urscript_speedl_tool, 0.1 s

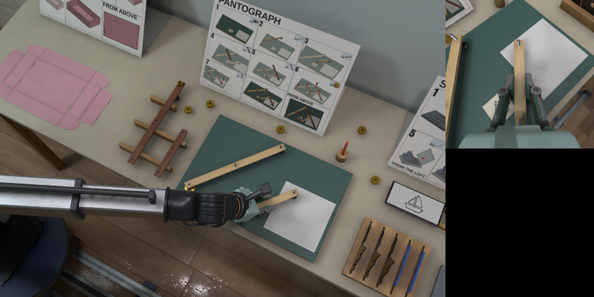R 63 1193 354, 63 74 25, 37 0 -93, 19. Base. Camera 1239, -5 92 40, 100 5 0

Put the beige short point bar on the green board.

speedl(in_tool([0.000, 0.000, 0.000, 0.02, -0.04, -0.05]), a=5)
rq_move(165)
set_base([0.000, 0.000, 0.00])
